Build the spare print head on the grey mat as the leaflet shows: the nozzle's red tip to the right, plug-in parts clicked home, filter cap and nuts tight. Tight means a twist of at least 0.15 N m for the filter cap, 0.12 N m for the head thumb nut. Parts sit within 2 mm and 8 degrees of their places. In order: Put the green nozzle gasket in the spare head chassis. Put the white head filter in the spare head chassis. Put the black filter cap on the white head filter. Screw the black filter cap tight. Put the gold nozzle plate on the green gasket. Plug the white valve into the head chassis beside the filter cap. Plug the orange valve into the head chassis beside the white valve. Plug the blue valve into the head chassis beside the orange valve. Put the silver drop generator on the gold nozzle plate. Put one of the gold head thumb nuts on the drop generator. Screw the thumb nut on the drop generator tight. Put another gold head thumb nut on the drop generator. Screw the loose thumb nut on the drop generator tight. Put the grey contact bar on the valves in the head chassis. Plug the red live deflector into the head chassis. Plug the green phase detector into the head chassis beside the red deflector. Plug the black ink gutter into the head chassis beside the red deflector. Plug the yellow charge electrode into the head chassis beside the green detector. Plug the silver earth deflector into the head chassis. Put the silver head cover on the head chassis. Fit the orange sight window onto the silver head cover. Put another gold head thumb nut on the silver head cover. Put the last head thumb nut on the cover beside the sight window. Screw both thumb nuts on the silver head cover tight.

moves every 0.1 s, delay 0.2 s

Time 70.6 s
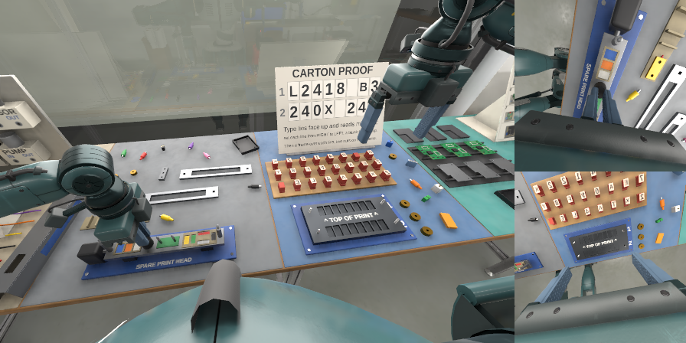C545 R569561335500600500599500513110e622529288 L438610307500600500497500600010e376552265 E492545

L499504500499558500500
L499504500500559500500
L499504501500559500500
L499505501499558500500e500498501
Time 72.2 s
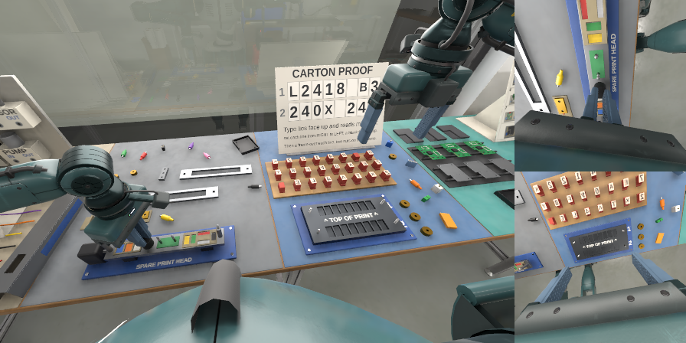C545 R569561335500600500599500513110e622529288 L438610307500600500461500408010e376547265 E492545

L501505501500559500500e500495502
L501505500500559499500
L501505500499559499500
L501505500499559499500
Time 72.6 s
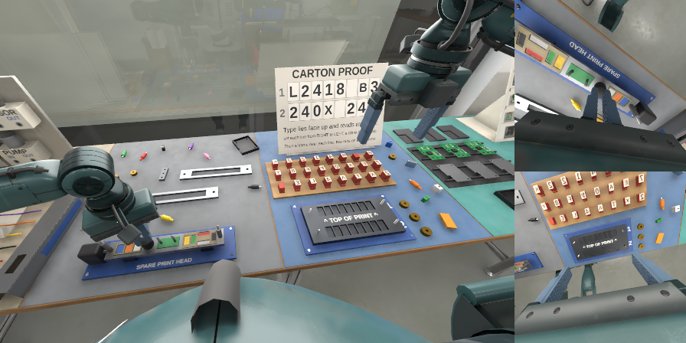C545 R569561335500600500599500513110e622529288 L438610307500600501404500471010e376545266 E492545

L501505500499559499500
L501504500500555500500e501496502
L501500500500534500500e500495501
L500496500500508500500
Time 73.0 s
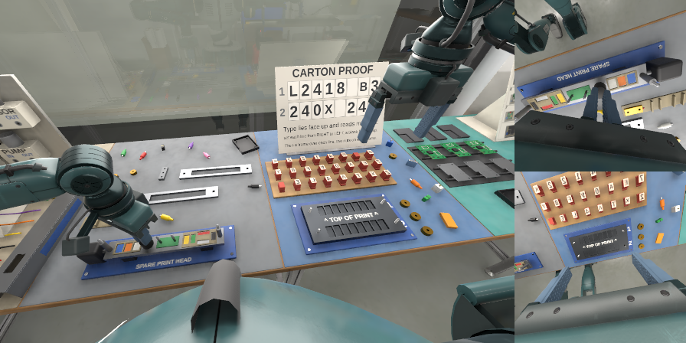C545 R569560335500600500599500513110e622529288 L438610307500600500417500556010e376544266 E492545

L500496500500478500500
L500498500500454500500
L500500500500444500500
L500500500500443500500e500499500
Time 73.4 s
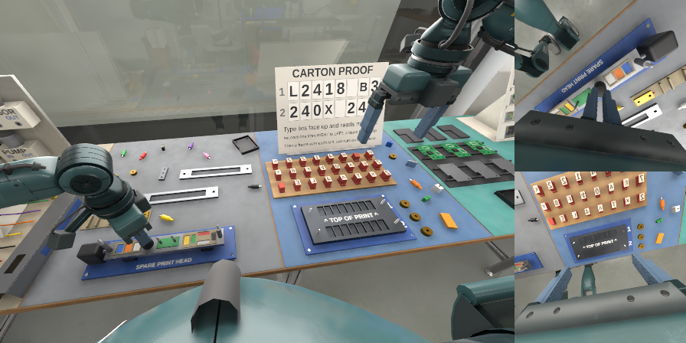C545 R569561335500600500599500513110e622529288 L438609307500600500414500551010e376545266 E492545

L500500500501443500500
L500500500501442501500
L500501500500443500500
L500500500500443500500
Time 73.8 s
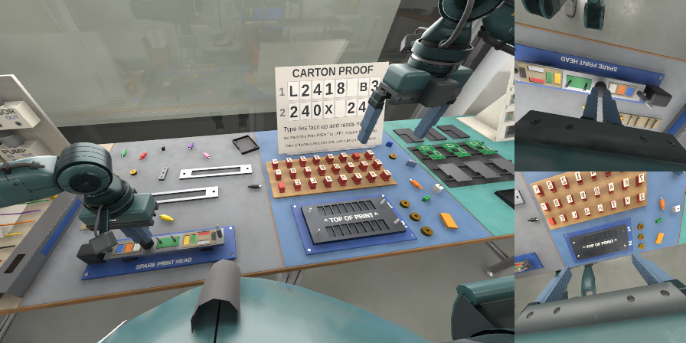C545 R569561335500600500599500513110e622529288 L438609307500600500410500457010e376545266 E492545

L500500500500443500500
L500500500500443500500e500499500
L500501500500443501500
L500500500500443501500
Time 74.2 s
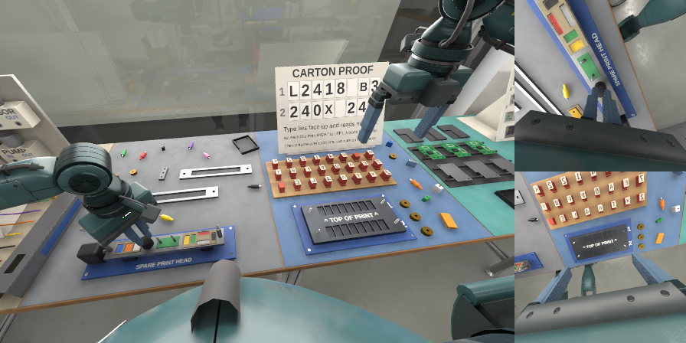C545 R569561335500600500599500513110e622529288 L438609307501600500466500406010e376546265 E492545

L500500500500443500500
L500501500500443500500
L500500500500442500500e501502500
L500500500500443500500
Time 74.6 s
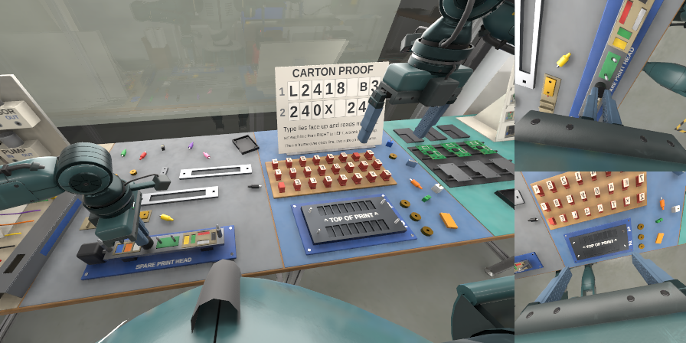C545 R569560335500600500599500513110e622529288 L438609307500600500550500414010e376548265 E492545

L500500500501442501500
L500501500500443501500e499500500
L500501500500443500500
L500500500501443500500
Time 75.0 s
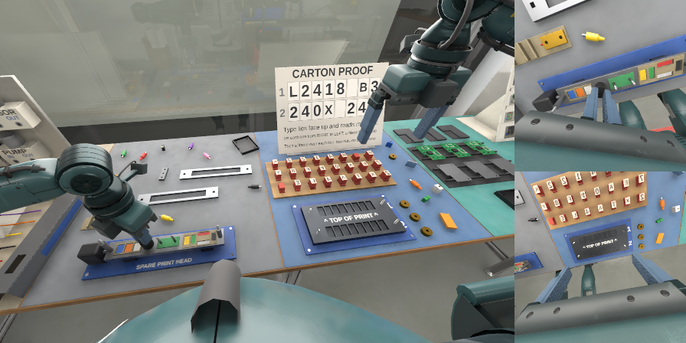C545 R569561335500600500599500513110e622529288 L438609307500600500599500484010e376549265 E492545

L500500500501443500500
L500500500500442500500
L500500500500443500500e500500500
L500501500500443500500
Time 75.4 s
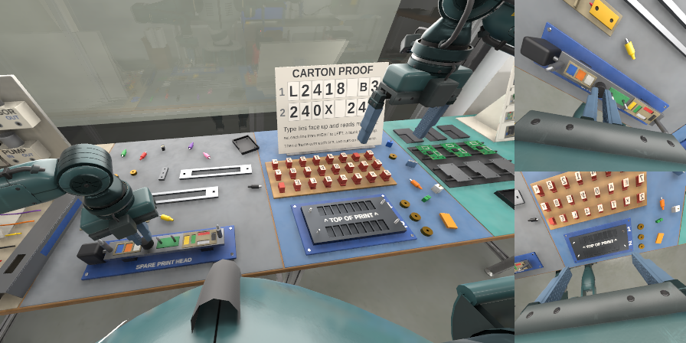C545 R569561335500600500599500513110e622529288 L438609307500600500575500566010e376550265 E492545

L500500500500442500500
L500500500500446500500
L500500500500467501500
hold
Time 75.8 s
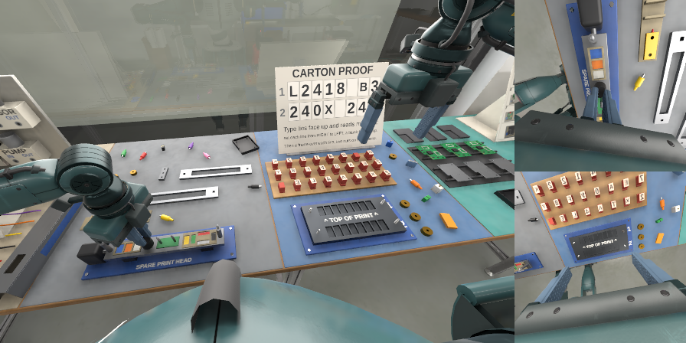C545 R569561335500600500599500513110e622529288 L438609307500600500498500600010e376551264 E492545

L500500500500499500500
L500500500
hold
L501504500
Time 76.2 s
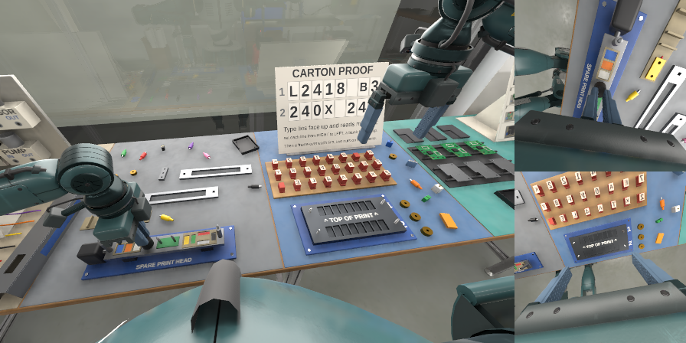C545 R569561335500600500599500513110e622529288 L438609307500600500479500598010e376552265 E492545

L500507500500504500500
L500505500500524500500e500497501
L500505500500546500500
L500505500500556499500
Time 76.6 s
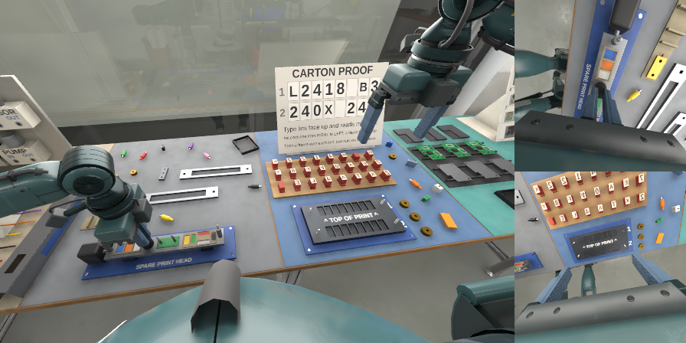C545 R569561335500600500599500513110e622529288 L438610307500600500494500600010e376551265 E492545

L499504500499558499500
L499504501499558500500
L500504501500558500500e500495502
L500504501500559500500
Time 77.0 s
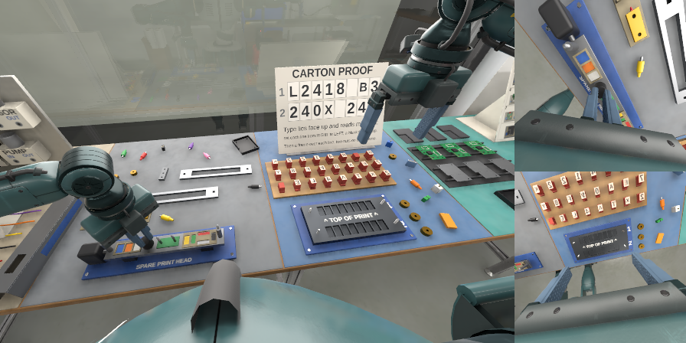C545 R569561335500600500599500513110e622529288 L438610307500600500572500570010e376551265 E492545

L500504501500556500500
L500504501500542500500
L500504501500527500500
L500504502500521500500
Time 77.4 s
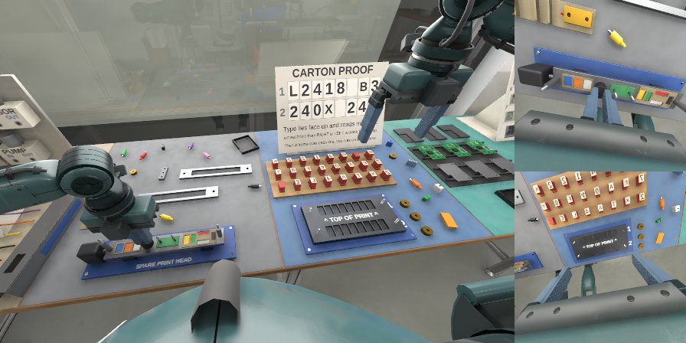C545 R569560335500600500599500513110e622529288 L438610307500600500600500495010e376549265 E492545

L500504502500520500500
L500504502500520500500
L500504502500522499500
L500504501500535499500e501496501
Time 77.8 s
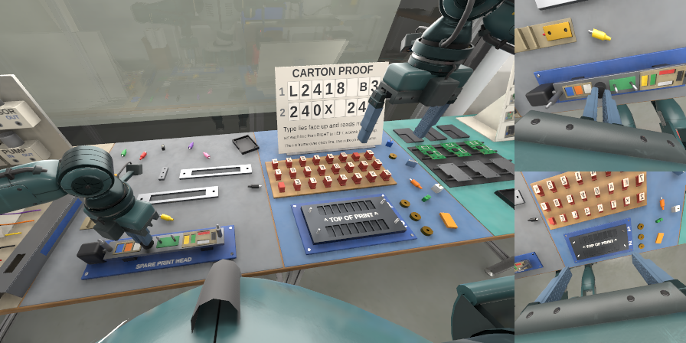C545 R569560335500600500599500513110e622529288 L438610307500600500595500469010e376548265 E492545

L500504501500547500500
L501504502500540500500
L501504502500528500500
L501504501500521499500
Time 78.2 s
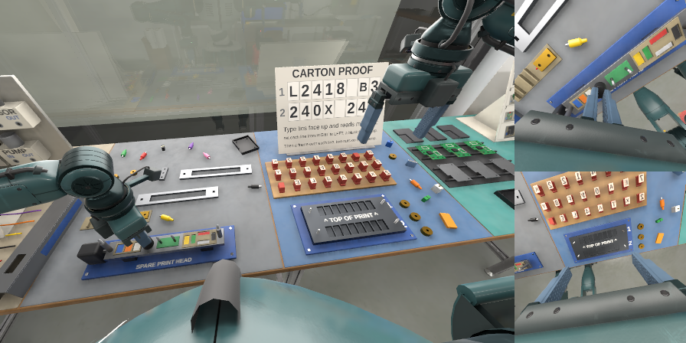C545 R569561335500600500599500513110e622529288 L438610307500600500560500420010e376547266 E492545

L501504501500519499500
L501504501500520500500
L501504501500523500500
L501504501500536499500
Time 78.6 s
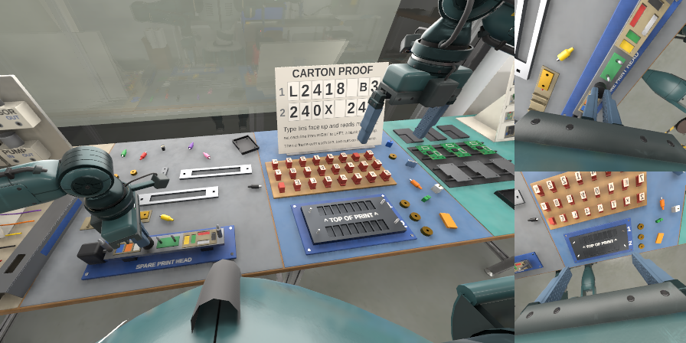C545 R569561335500600500599500513110e622529288 L438610307500600500537500407010e376547266 E492545

L501504501500550499500e500496501
L501504501500556500500
L501504501500558500500
L501504501499559499500
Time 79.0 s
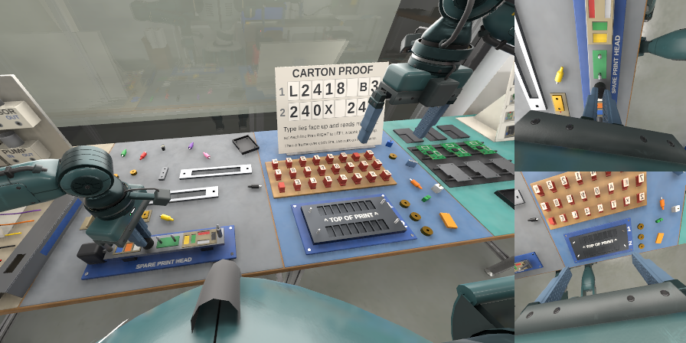C545 R569560335500600500599500513110e622529288 L438610307500600500460500408010e376546266 E492545

L501504501499559499500
L501504500500558499500e500498500
L501504500500558499500e501497501
L501504500500558500500e501497502
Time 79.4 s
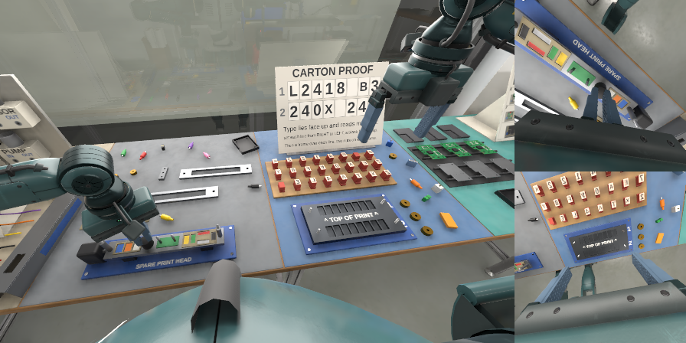C545 R569561335500600500599500513110e622529288 L438611307500600500404500473010e376545266 E492545

L501504500500558500500e500498501
L500504500499558499500e500499500
L500504500499554499500e500499500
L499504498499534500500
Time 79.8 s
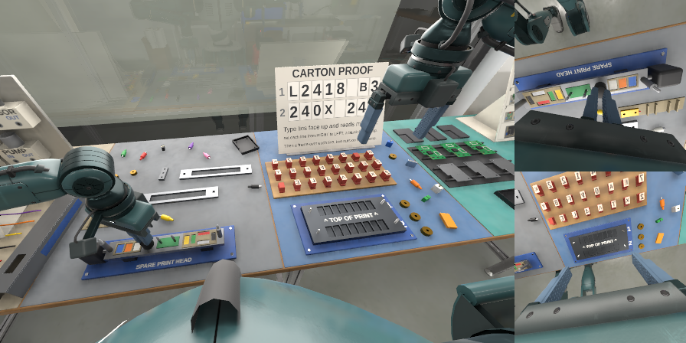C545 R569561335500600500599500513110e622529288 L438611307500600501417500556010e376544266 E492545

L499504498499512500500
L499500500500496500500
hold
hold
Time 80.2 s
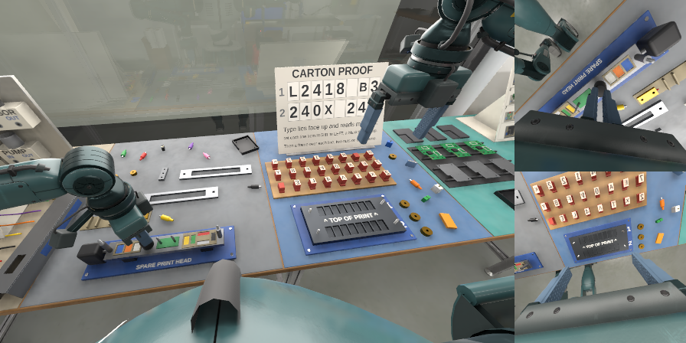C545 R569561335500600500599500513110e622529288 L439611307501600501427500568010e376544266 E492545

hold
hold
L500498499
L500496498499496501522
L500496499499477501500
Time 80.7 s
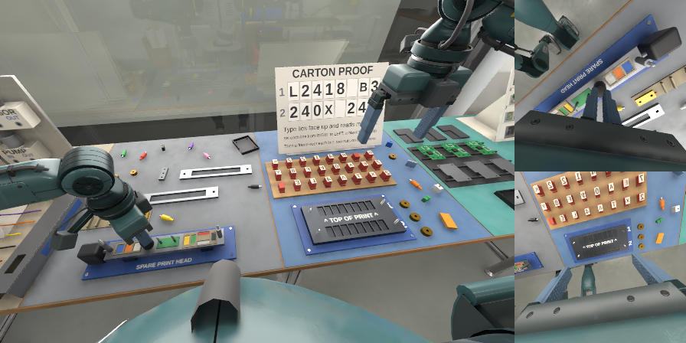C545 R569561335500600500599500513110e622529288 L439610307501600501426500567010e376544266 E492545

L500499500500457500500
L500500500500447500500
L500500500500446501500e499500500
L500500503502446501500
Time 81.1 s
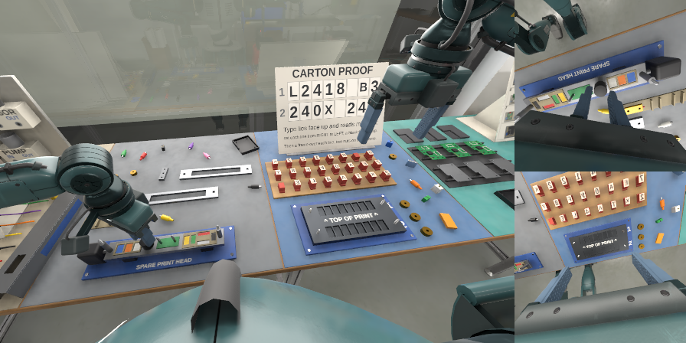C545 R569561335500600500599500513110e622529288 L439609306500600499402500518032e376545266 E492545

L499500508502445501500
L496500512503443502500
L493501517504442503500e501500501
L489501520505441504500e500497500
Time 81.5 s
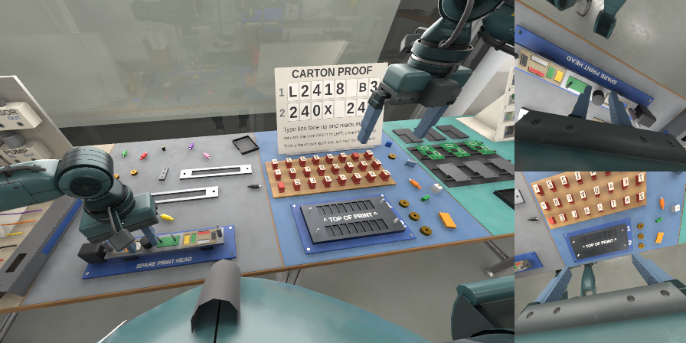C545 R568560335500600501599500513110e622529289 L441609303502600495418499443032e376546267 E492545

L485501523506440506500
L493501516504442503500
L499501504502443502500
L500499499502444502500
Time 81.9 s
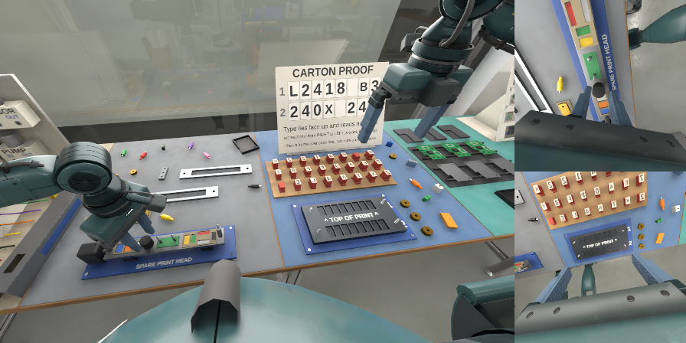C545 R569560335500600500599500513110e622529287 L439609307501600499490499400032e377545265 E492545

L500501499501449501500
L500507500500468500500
L500511500500489500500
L500508500
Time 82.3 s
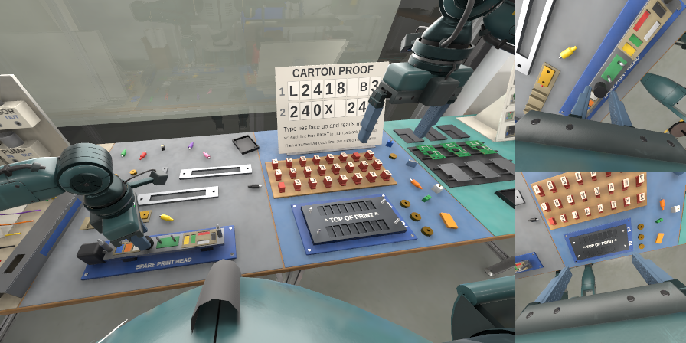C545 R569560335500600500599500513110e622529288 L438611307500600500558500418032e376547265 E492545

L500503500500500500492e501498501
Le501497501
hold
L500500500500501500492
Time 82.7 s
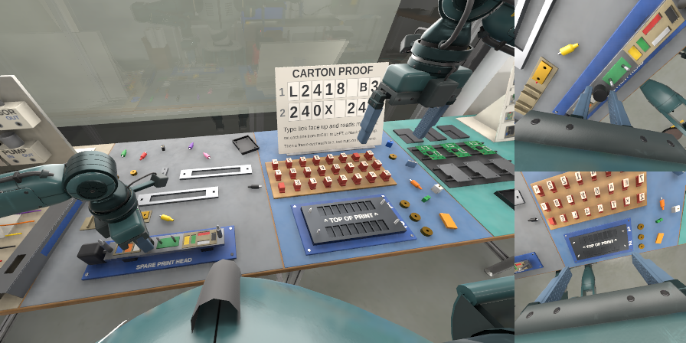C545 R569561335500600500599500513110e622529288 L438613307500600500558500419025e376548266 E492545

hold
hold
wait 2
L500500500500509500500
L500500500500517500500
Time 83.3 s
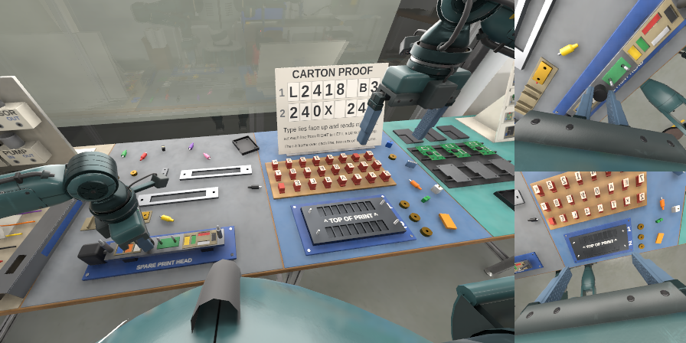C545 R569561335500600500599500513110e622529288 L438613307500600500558500418024e377548266 E492545

L500500500500520500500
L500500500500520500500
L500500500500515500500
L500500500500510500500
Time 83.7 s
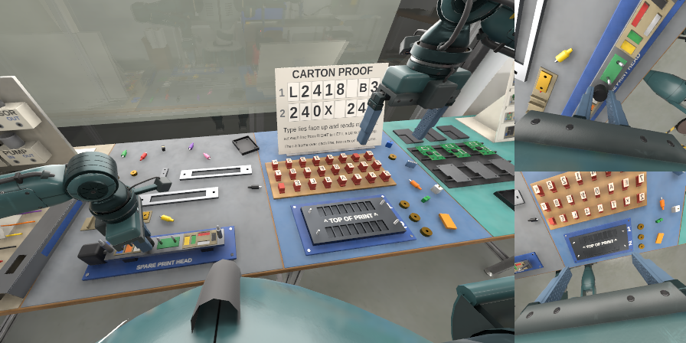C545 R569561335500600500599500513110e622529288 L438613307500600500536500407024e377548266 E492545

L500500500500508500500
L500500500500507500500
L500500500500507500500
L500500500500498500500
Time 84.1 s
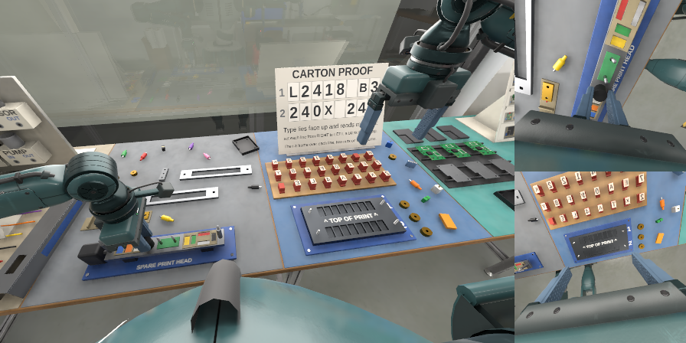C545 R569561335500600500599500513110e622529288 L438613307500600500522500402024e377548266 E492545

hold
hold
hold
hold
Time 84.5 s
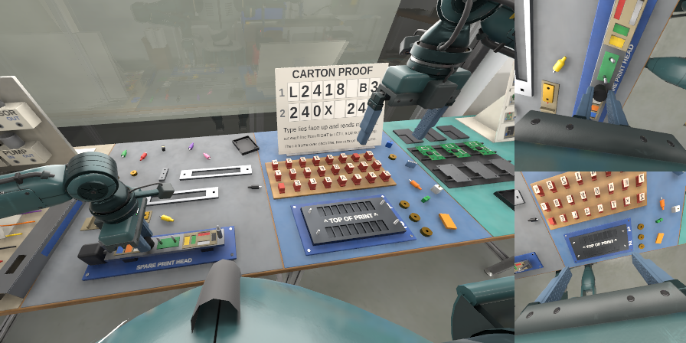C545 R569561335500600500599500513110e622529288 L439613307500600500522500402024e377548266 E492545

L500500500500513500500
L499500500500525500500
L499500500500519500500
hold
hold
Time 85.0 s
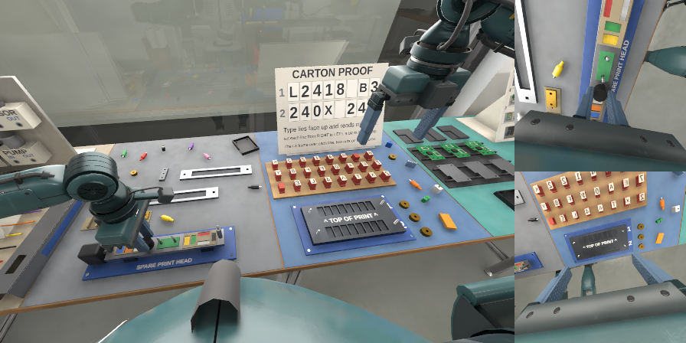C545 R569561335500600500599500513110e622529288 L438613307500600500500500400024e376548266 E492545

L501500500500501500510
L501500500500501500508
hold
hold
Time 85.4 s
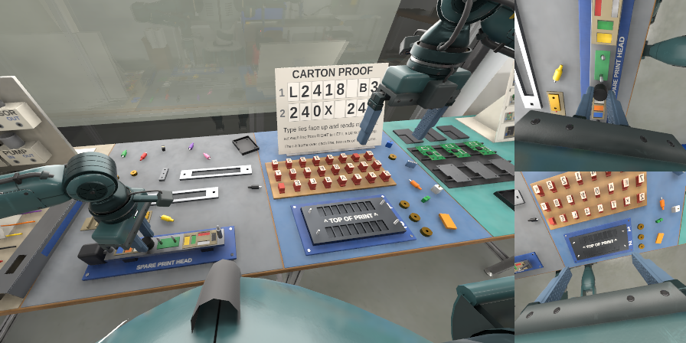C545 R569561335500600500599500513110e622529288 L438613307500600500498500400031e377548266 E492545

L499498500
L499488500500499500500
L500477500500495500500
L500475501500479500500
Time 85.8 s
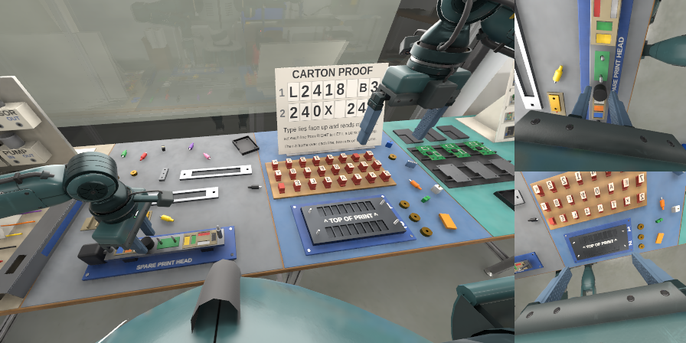C545 R569561335500600500599500513110e622529288 L438612307500600500498500400032e376547265 E492545

L500478501500462500500e499490500
L499483502500455500500
L497487505500453501500
L494495510500453500500
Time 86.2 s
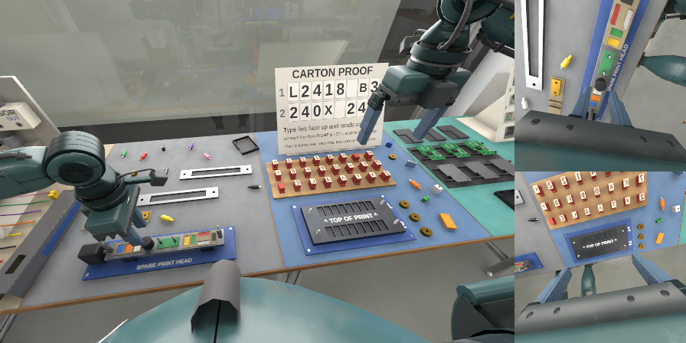C545 R569561335500600500599500513110e622529288 L438601307500600500538500407032e376543265 E492545

L491501514500453500500
L489505516500454500500e502501502
L489507517500454501500e502501503
L490508517501454501500e502500504
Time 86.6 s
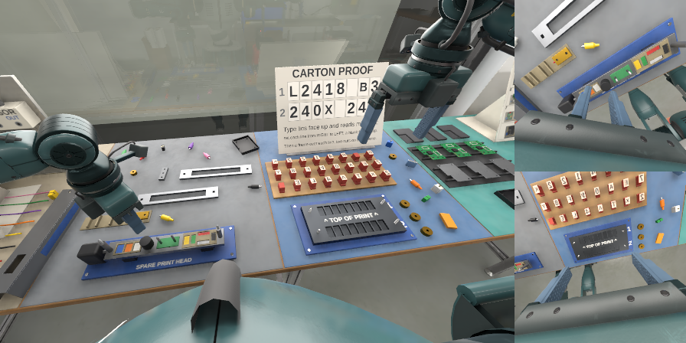C545 R569561335500600500599500513110e622529288 L435600312500600500590500456032e376544266 E492545

L490508517501454500500
L489506517501453500500
L488507517500453500500
L489508517500453500500
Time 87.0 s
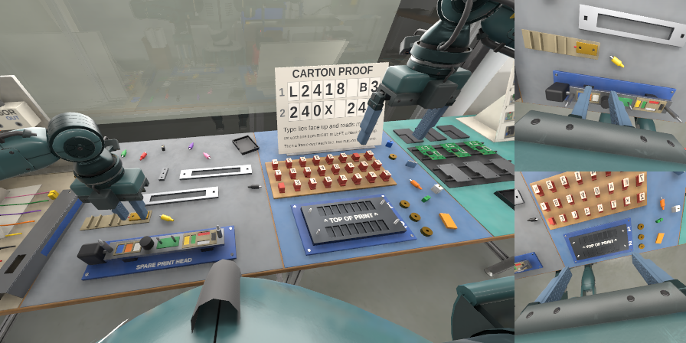C545 R569561335500600500599500513110e622529288 L430603320500600500594500534032e377544267 E492545

L489508518501454501500
L489507518501454501500e504502506
L489507517500454500500e504501506
L491509515500456500500e504503506
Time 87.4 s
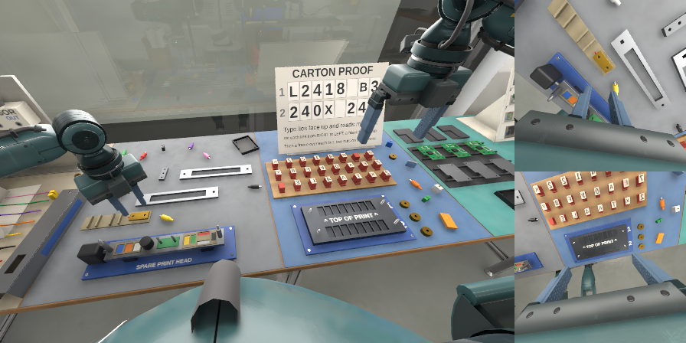C545 R569561335500600500599500513110e622529288 L425606327500600500556500583032e379547270 E492545

L492512512501461501500e503505504
L495514508501477501500
L498515504
L499511501500499500500
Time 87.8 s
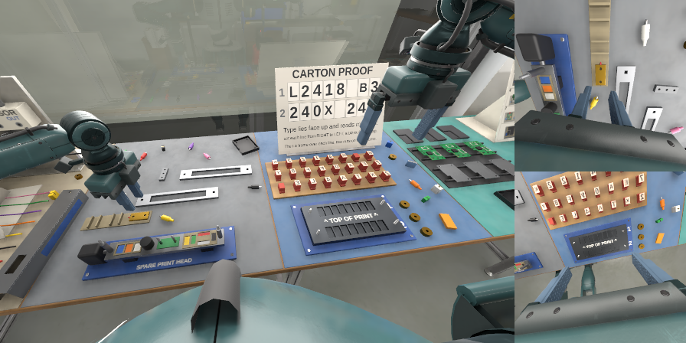C545 R569561335500600500599500513110e622529288 L421611333500600500498500600032e380549272 E492545

L499505500
L500502500
hold
hold
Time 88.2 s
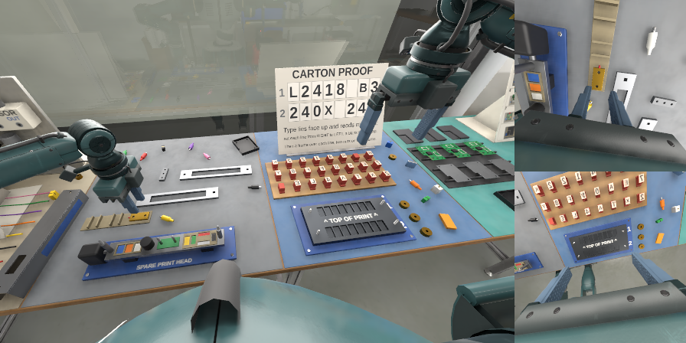C545 R569561335500600500599500513110e622529288 L421615334500600500495500600032e381550272 E492545

hold
hold
L496512497501497500500
L493523494501493500500
L494524495500494500500
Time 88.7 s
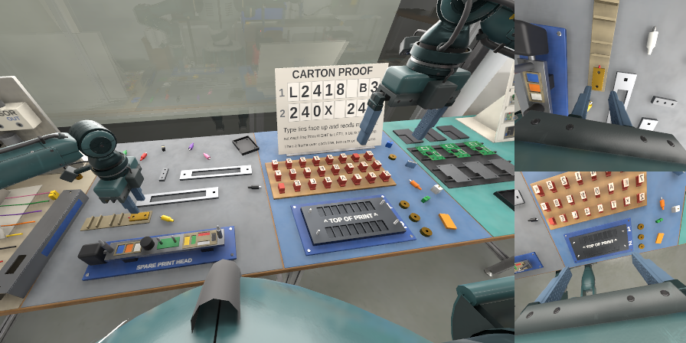C545 R569562335500600500599500513110e622529288 L420617334500600500493500600032e380551271 E492545

L496519497500496500500
L498511498
hold
hold
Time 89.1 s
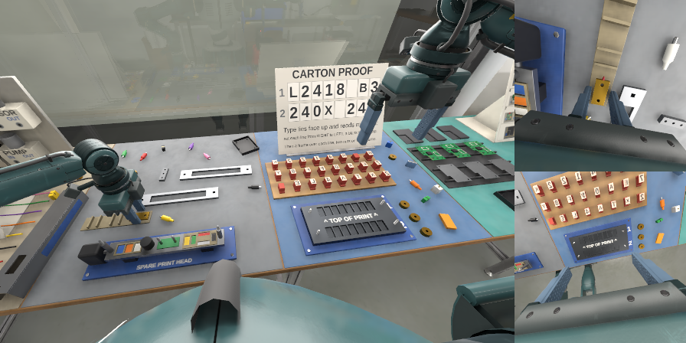C545 R569562335500600500599500513110e622529288 L418626332500600500487500599032e380554270 E492545

hold
L500500500
L500502500500499499500
L500504500
L500504500
L500500500
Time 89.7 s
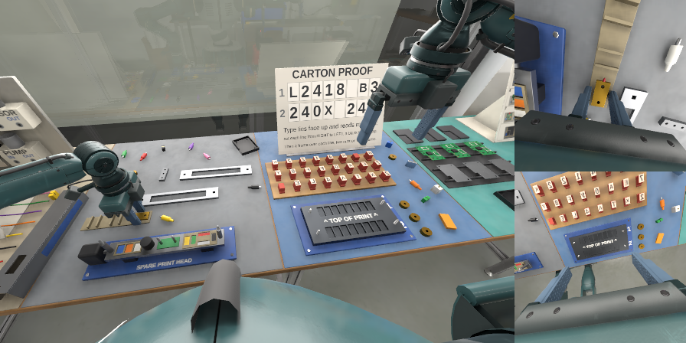C545 R569561335500600500599500513110e622529288 L418626332500600501486499599032e380555270 E492545

hold
hold
hold
hold
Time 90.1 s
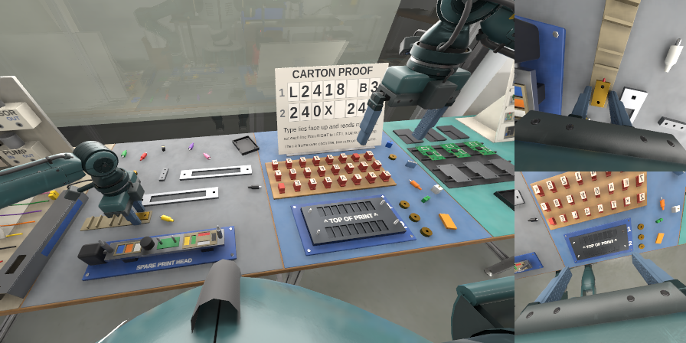C545 R569561335500600500599500513110e622529288 L418626332501600500486500599032e380555269 E492545

hold
L500500500500500500468
hold
hold
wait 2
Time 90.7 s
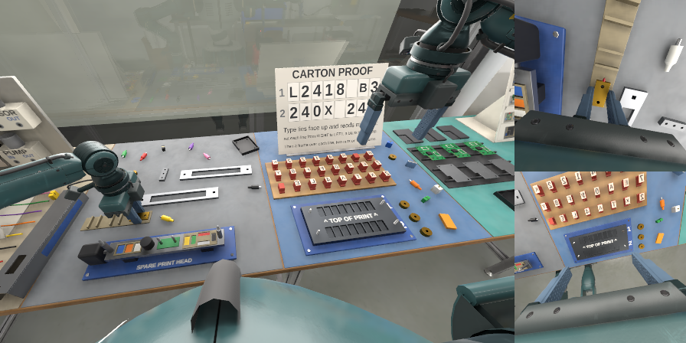C545 R569561335500600500599500513110e622529288 L418626332501600500486500599023e380555269 E492545

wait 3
L500487500
L500474500500503500500
L500471500500516500500
L500475500499530500500
L503478499499539500500
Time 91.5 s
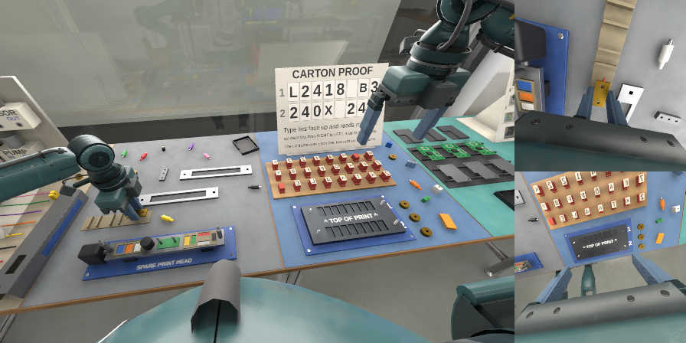C545 R569561335500600500599500513110e622529288 L418617332501600501497499600023e379552269 E492545

L506481496500543500500e498490499
L510485492500544500500e499491500
L514489489500544500500e499495499
L517492487500544500500e499496499
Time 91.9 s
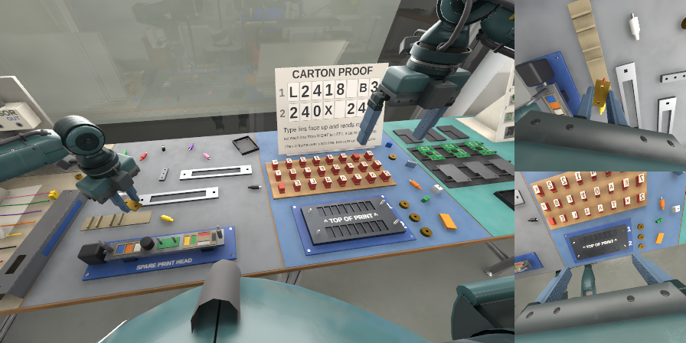C545 R569561335500600500599500513110e622529288 L420609331500600500550500587023e378548269 E492545

L518493486499544500500
L518493487499544500500
L519493487500544499500
L519493486499544499500
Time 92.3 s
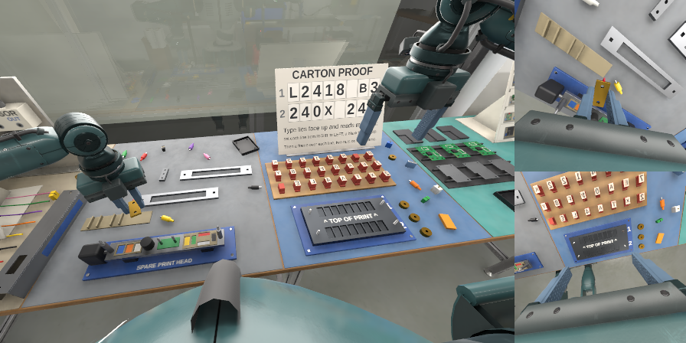C545 R569562335500600500599500513110e622529288 L428606325500600500594500535023e378547269 E492545

L519493485499544500500e503496505
L519493486500544500500e503495505
L518494486500544500500e504497506
L518494486499544500500e504498507
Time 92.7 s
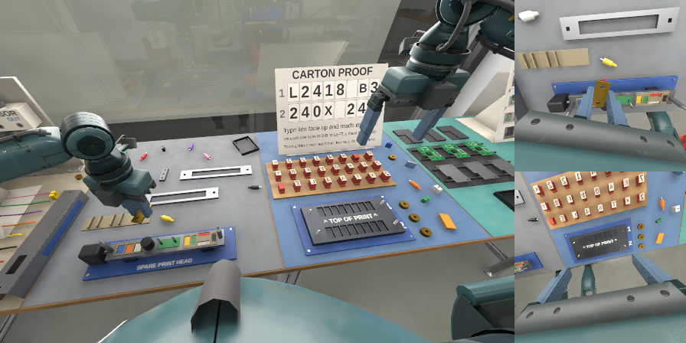C545 R569562335500600500599500513110e622529288 L436603318500600500595500468023e379546270 E492545

L518493487499544500500e505496508
L517495487499545499500e505497507
L515499488499542499500e504499506
L512507491500531500500
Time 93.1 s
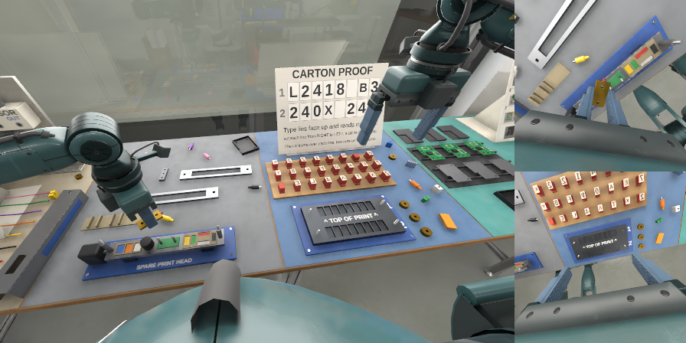C545 R569562335500600500599500513110e622529288 L445600312500600500546500411023e381544274 E492545

L510514493500518500500
L506518496500508500500
L502517499
L500511500
